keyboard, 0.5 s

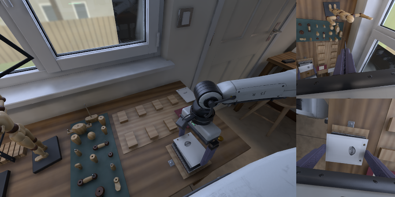R 175 486 218, 5 99 -12, -40 13 91, 123. L -351 91 169, 5 85 53, -65 -37 66, 2. Base. Camera 570, 0 70 71, 100 0 0

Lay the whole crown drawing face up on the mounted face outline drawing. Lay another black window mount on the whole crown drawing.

R> x3 L> d80 f111 w11 i8 e25 j7 x2
